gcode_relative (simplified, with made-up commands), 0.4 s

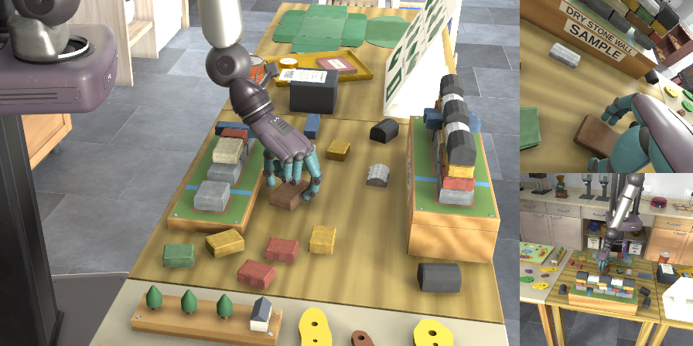R 467 -167 25, 0 0 -100, 83 -56 0, 58, tips 15 10 124, 24 82 125, 7 83 125, -10 40 66, -21 39 60. Base. Camera 332 -1174 627, 7 87 -49, 100 -8 0

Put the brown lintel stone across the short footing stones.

G91 G1 X-0.3 Y0.0 Z-4.8 A0.0 B0.0 C0.0 S44.2
M100 (thumb) 0.1 4.7 0.0
M100 (index) 0.0 -6.0 0.0
M100 (middle) 0.0 -6.0 0.1
